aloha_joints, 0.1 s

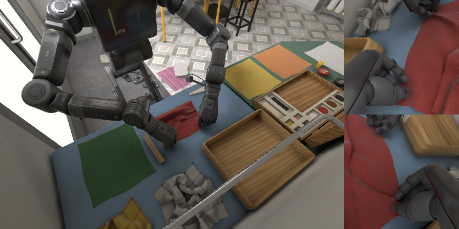R joints 69 36 -82 90 63 -48 12, 536 -82 16, -1 0 -100, 70 71 -1, 0, tips 15 41 125, 21 59 125, 4 52 126, -12 48 122, -27 50 110. L joints 55 34 -60 90 58 -58 1, 538 100 16, -1 0 -100, -71 71 0, 0, tips 15 -43 125, 21 -64 126, 4 -49 126, -12 -47 122, -28 -49 109. Torso joints 266. Base. Camera 824 -219 663, -50 28 -82, 52 85 -2
[0.954, 0.591, -1.043, 1.572, 1.010, -1.018, 0.025, 0.00, 0.015, -0.043, 0.125, 0.021, -0.064, 0.126, 0.004, -0.049, 0.126, -0.012, -0.047, 0.122, -0.028, -0.049, 0.109, 1.207, 0.622, -1.429, 1.572, 1.101, -0.831, 0.209, 0.00, 0.015, 0.041, 0.125, 0.021, 0.059, 0.125, 0.004, 0.052, 0.126, -0.012, 0.048, 0.122, -0.027, 0.050, 0.110, 0.266, 0.000, 0.000, 0.000]

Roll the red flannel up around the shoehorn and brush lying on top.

[0.952, 0.592, -1.045, 1.568, 1.010, -1.020, 0.024, 0.00, 0.015, -0.046, 0.125, 0.021, -0.062, 0.125, 0.004, -0.047, 0.125, -0.012, -0.050, 0.122, -0.028, -0.052, 0.109, 1.204, 0.622, -1.431, 1.568, 1.102, -0.831, 0.208, 0.00, 0.017, 0.053, 0.121, 0.021, 0.055, 0.124, 0.004, 0.046, 0.124, -0.012, 0.049, 0.122, -0.027, 0.051, 0.110, 0.266, 0.000, 0.000, 0.000]
